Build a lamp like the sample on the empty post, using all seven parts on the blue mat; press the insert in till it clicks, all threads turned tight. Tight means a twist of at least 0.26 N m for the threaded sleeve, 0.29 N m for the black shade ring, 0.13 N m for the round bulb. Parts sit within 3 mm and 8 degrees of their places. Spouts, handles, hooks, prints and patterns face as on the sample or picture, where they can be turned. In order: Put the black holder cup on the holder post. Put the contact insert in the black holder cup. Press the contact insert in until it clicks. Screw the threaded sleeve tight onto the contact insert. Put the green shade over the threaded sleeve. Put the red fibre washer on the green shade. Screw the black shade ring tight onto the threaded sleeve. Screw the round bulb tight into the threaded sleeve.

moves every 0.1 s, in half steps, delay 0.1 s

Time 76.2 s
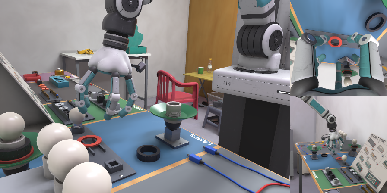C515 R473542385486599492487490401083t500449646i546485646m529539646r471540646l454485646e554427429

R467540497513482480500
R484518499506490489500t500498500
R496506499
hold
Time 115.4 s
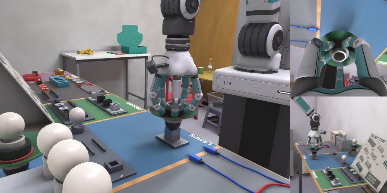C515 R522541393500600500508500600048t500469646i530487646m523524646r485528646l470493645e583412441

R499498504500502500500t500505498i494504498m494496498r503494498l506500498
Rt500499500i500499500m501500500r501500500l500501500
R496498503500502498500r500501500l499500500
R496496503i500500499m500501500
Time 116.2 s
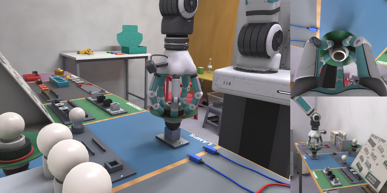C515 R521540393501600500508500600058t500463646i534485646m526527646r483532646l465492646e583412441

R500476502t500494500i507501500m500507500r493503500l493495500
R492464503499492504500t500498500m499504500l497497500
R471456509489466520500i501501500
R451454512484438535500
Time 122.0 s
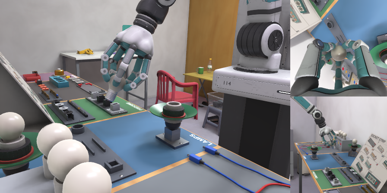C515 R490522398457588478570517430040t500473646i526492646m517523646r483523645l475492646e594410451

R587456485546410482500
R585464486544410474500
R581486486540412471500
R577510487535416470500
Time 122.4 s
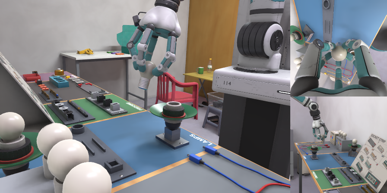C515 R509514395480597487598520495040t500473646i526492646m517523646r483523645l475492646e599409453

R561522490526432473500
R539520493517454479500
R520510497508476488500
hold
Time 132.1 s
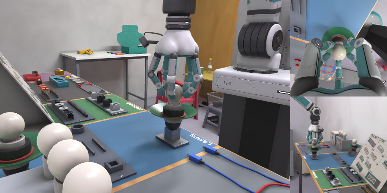C515 R522529393500600500600500503046t500470647i530490647m519526647r482525647l469490646e589411445

R500502502500504500500t500501500i495502500m497496500r502497500l504502500
R500502502500524500500i495502500m497496500r500499499l504501500
R500502502500548500500i500500499m500500499l505501500
R500502502500574500500t500508497i494502497m496495497r506492496l506501497
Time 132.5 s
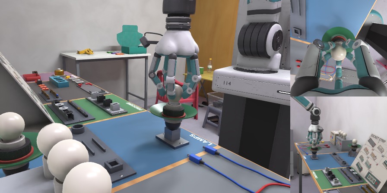C515 R522529393500600500600500491043t500470647i527491647m517523647r483524647l472491647e589411445

R500502502500594500500t500513495i487505494m492489494r510486493l512504494
R500500502500604500500t500516493i481507491m488484491r513482490l517505491
R500500502498604500500
R500500502498604500500
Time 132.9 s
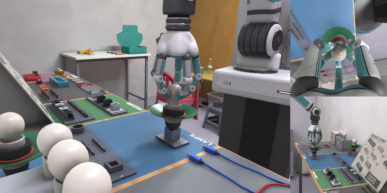C515 R522529393500600500571500430039t500473647i526491646m517522646r484523647l474492646e589411445

R500498502500604500500
R500498502500604500500
R500498502500604500500
R500498502500604500500
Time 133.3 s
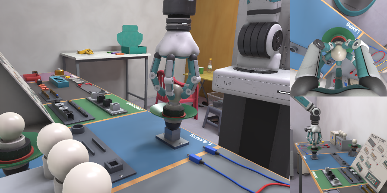C515 R522529393500600500503500400039t500473647i526491646m516522646r484523647l474492646e589411445

R498500502500604500500
R498500502500604500500
R500498502500604500500
R500500502500604500500
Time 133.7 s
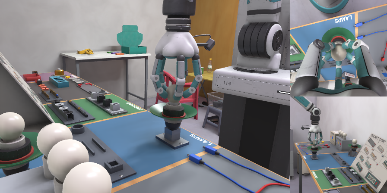C515 R522529393500600500433500426039t500473647i526491646m516522646r484523647l474492646e589411445

R500500502500604500500
R500500502500604500500
R500500502500604500500
R500500502500604500500
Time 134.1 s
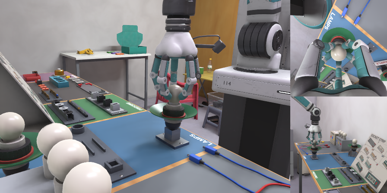C515 R522530393500600500400500494039t500473647i526491646m516522646r484523647l474492646e589411445

R500500502500604500500
R500500502500604500500
R500500502500604500500
R500500502500604500500
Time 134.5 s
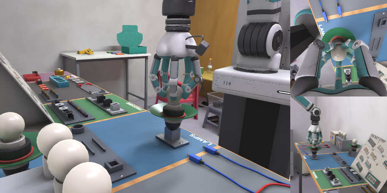C515 R522530393500600500424500565039t500473647i526491646m516522646r484523647l474492646e588411445

R500500502500604500500
R500500502500604500500
R500500502500604500500
R500500502500604500500
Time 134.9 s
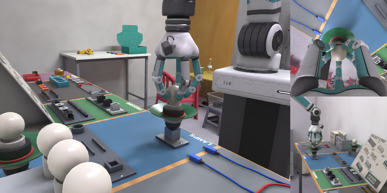C515 R522530393500600500490500600039t500473647i526491646m516522646r484523647l474492646e588411445

R500500502500602500500
R500500502500588500500
R500500502500568500500
R500500502500540500500
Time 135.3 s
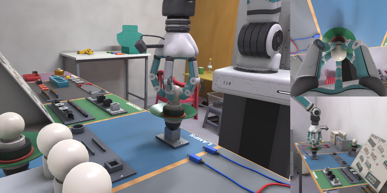C515 R522530393500600500556500583039t500473647i526491646m516522646r484523647l474492646e588411445

hold
hold
hold
R500498502t500507497i491503496m494492496r506491496l508503496
Rt500501500i499500500m500499500r501500500l501500500
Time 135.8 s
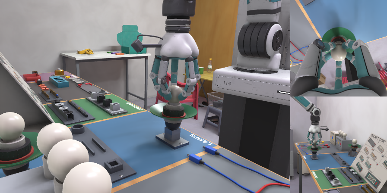C515 R522530393500600500565500576040t500472647i527491646m517523646r484523647l473491646e588411445

R500496502t500499500i501500500m500501500r500501500l499500500
Rm500501500r500501500
R500496502t500499499i500500499m500500499r500500499l499500499
R500494502500496500500i501500499m500500499r499500499
R500494502500476500500t500495500i504499500m503504500r497504500l496498500
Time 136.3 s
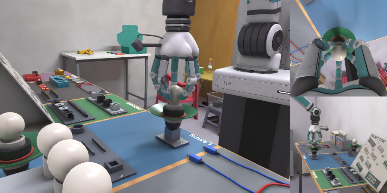C515 R522529393500600500562500578044t500470647i529491646m518524646r483525647l471491645e589411445

R500496502500452500500t500492500i507498500m504506500r495506500l493498501
R500500502500426500500t500494500i505498501m503505501r496505500l494498501
R500500502500408500500m502502501r498502500l497499501
R500498502500400500500
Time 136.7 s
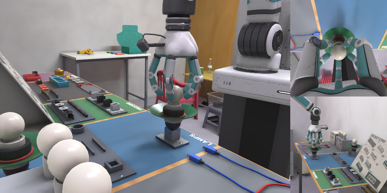C515 R522529393500600500519500598057t500463647i534489647m521529647r479529647l466489646e589411445

R500498502500396500500t500501500
R500498502500396498500
R500500502500396498500m500500499
R498500502498396500500
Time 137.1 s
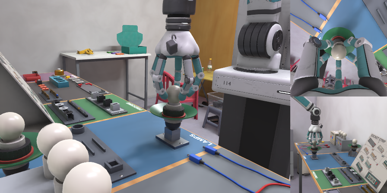C515 R522529393500600501446500584056t500464647i534489647m521529647r479529647l466489647e589411445

R500500502498396500500
R500498502500396500500
R500498502500396500500
R500498502500396500500
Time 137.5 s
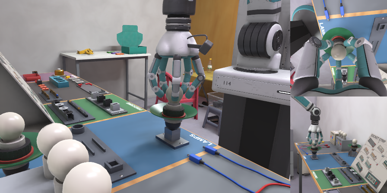C515 R522529393500600500403500522056t500464647i534489647m521529646r479529647l466489647e589411445

R500498502500396500500
R500498502500396500500
R498498502500396500500
R498500502500396500500
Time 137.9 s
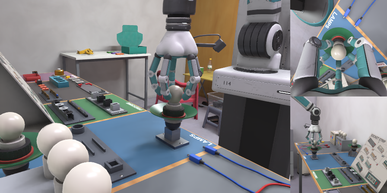C515 R522529393500600500414500448056t500464647i534489647m521529646r479529647l466489647e589411445

R500500502500396500500
R500498502500396500500
R500498502500396500500
R500498502500396500500
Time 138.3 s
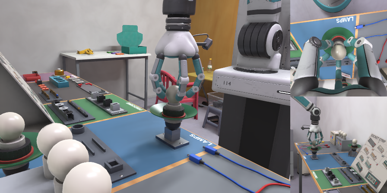C515 R522529393500600500474500403056t500464647i534489647m521529646r479529647l466489647e589411445

R500500502500396500500
R500498502500396500500
R500498502500396500500
R500498502500396500500
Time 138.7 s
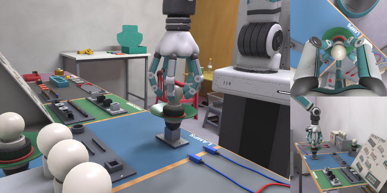C515 R522529393500600500549500413056t500464647i534489647m521529646r479529647l466489647e589411445

R500500502500396500500
R500500502500396500500
R500498502500400500500
R500498502500414500500
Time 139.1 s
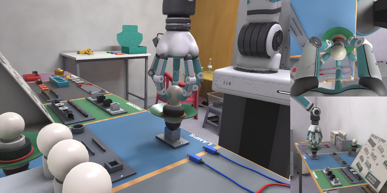C515 R522529393500600500596500470056t500464647i534489647m521529646r479529647l466489647e589411445

R500498502498432500500
R500500502498460500500
hold
hold
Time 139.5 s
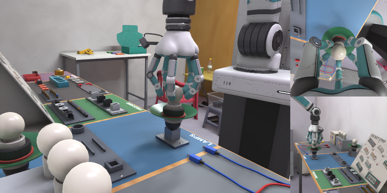C515 R522529393500600499600500503056t500464647i534489647m521529646r479529647l466489647e589411445

hold
Rt500503500i496502500m498498500r502497500l504501500
R500500502t500505500i495502500m497497500r503496500l505501500
Rt500505500i495502500r503496500l505501500
Rt500505500i495502500m498497500r503496500l505502500
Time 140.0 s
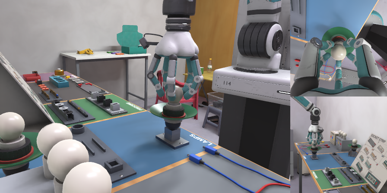C515 R522529393500600499600500502049t500469647i530490647m519527646r481526647l470490647e589411445

R500500502t500505500i495502500m498496500r503496500l505502500
R500502502500504500500t500505500i494502500m498497500r503496500l505502500
R500502502500524500500t500500499i499500500m498497501r502498500l503501500
R500500502500548500500t500501499i497501499m499500500r501498499l502500499
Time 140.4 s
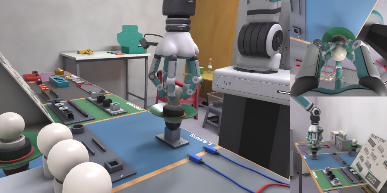C515 R522530393500600499600500495043t500472647i527491648m518524647r483524647l473492647e589411445

R500500502500574500500t500506497i491503496m495494497r505492496l509502496
R500502502500592500500t500512495i484505492m492489493r509487492l516505492
R500502502500602500500t500515494i480507490m489485491r511484491l519506490
R500500502500604500500m490486492
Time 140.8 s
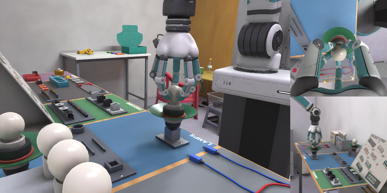C515 R522530393499600500578500437040t500473646i526492646m517523646r484523646l474492646e589411445

R500498502500604500500i481506491
R500498502500604498500
R500498502500604500500
R500498502500604500500
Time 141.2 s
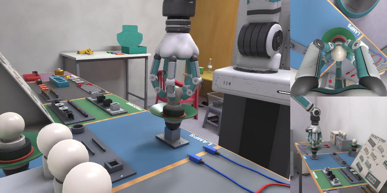C515 R522530393500600500512500401039t500473646i526492646m517523646r484523646l474492646e588411445

R500498502498604500500
R500498502498604500500
R500498502500604500500
R500500502500604500500
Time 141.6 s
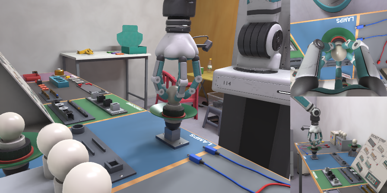C515 R522530393500600500440500420039t500473646i526492646m517523646r484523646l474492646e589411445

R500500500500604500500
R500498502500604500500
R500500502500604500500
R498500502498604500500
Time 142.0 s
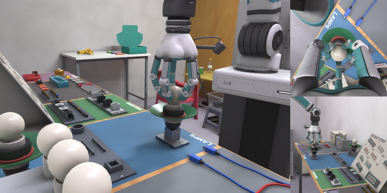C515 R522530393500600501401500484039t500473646i526492646m517523646r484523646l474492646e588411445

R498498502498604500500
R500500502500604500500
R500500502500604500500
R500500502500604500500
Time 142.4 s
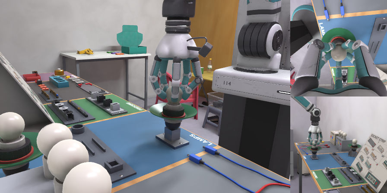C515 R522531393500600500418500557039t500473646i526492646m517523646r484523646l474492646e588411445

R500500502500604500500
R500500502500602500500
R500500502500590500500r510484492l518504492
R501500504500576500500
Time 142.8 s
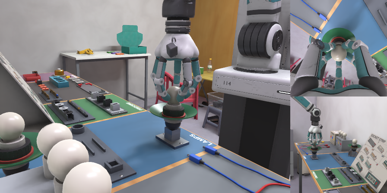C515 R522531393500600500476500597039t500473646i526491646m517522646r485523646l474493646e588411444

R499500504500560500500
R498500502500546500500i482509491m487488492r507482492l518501492
R498500502500526500500i483513490m484490492r504481492l519498492
Ri484516490m483492492r501480492l520495492
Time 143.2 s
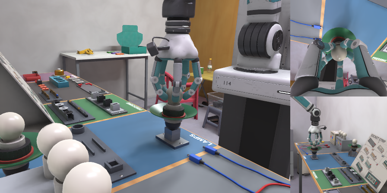C515 R522531393501600500508500600039t500473646i524487646m521519645r489525646l474497646e588411445

Ri484517490m482493492r500479492l520494492
Ri485518491m481493493r499478492l520493492
Rt500510496i486510493m489492495r503485494l515499494
R500496502500506500500t500503499i496505499m495498499r500494499l506498499
Rt500499500i500499500m501500500r500501500l499500500
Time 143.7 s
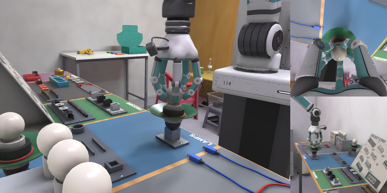C515 R522531393501600500508500600039t500473646i524487646m521519645r489525646l474496646e588411445

R498496502i501500500m500501500
Rt500500499
R500496502t500500499i501501499m500501499r499500499l500499499
R500494502t500498499i503500499m501503499r497502499l498498499
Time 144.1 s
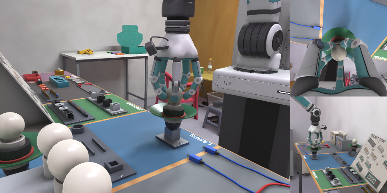C515 R522530393501600500510500599043t500471647i526485647m522520646r489527646l471497646e588411445

R500492502t500493500i508500500m503508500r493504500l494495500
R500490502t500489500i511501500m503511501r490506500l491493500
R500480502t500488500i512500500m504513501r489507501l489493501
R500468502t500489500i512499500m505513501r490508501l489494501
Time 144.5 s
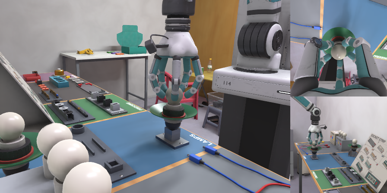C515 R522529393501600500511500599059t500462646i534486646m525528646r481531646l465491646e589411446

R503446504498500502500t500492500i510499500r493507500l491495500
R505426507495500507500r496505500l494497500
R510416510490500514500m500502500r498502500
R517420515487500516500t500499500
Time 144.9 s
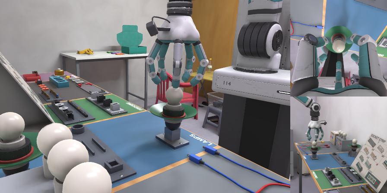C515 R522516393497600497510503599079t500453646i545485646m529539646r473539646l455486646e599409453

R516440513487500516500
R510464509490500512500
R503484506
hold
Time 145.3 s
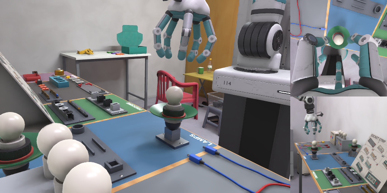C515 R525505395486598489510513599080t500452646i546485646m528539646r472539646l455486646e610410461

R498500500
hold
hold
hold
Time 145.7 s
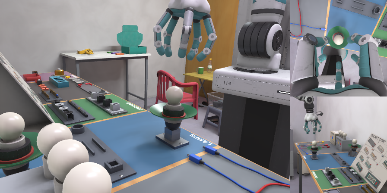C515 R525505395486598489510512599080t500452646i546485646m528539646r472539646l455486646e609410461

hold
hold
hold
hold
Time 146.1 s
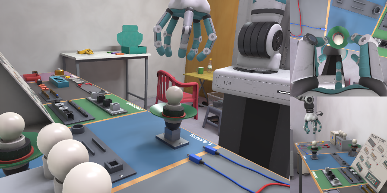C515 R525505395486598489510512599080t500452646i546485646m528539646r472539646l455486646e609410461

hold
hold
hold
hold
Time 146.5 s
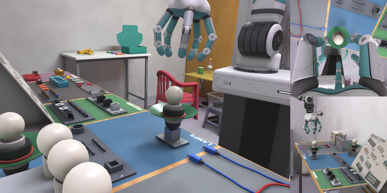C515 R525505395486598489510512599080t500452646i546485646m528539646r472539646l455486646e609410461

done
